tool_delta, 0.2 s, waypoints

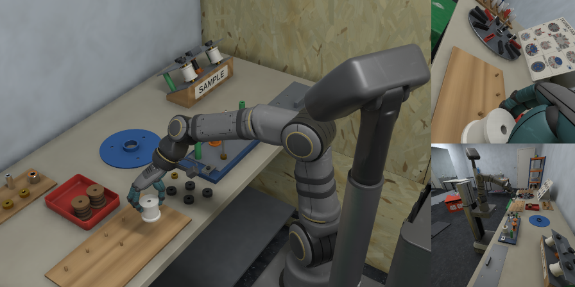R -180 889 920, -1 100 0, -94 -1 -35, 36, tips 13 14 104, 20 62 105, 5 62 105. Base. Camera 1012, -1 61 79, 100 2 0

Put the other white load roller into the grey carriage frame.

R450436485500499508485t501512498i499494499m500494498 B500500500
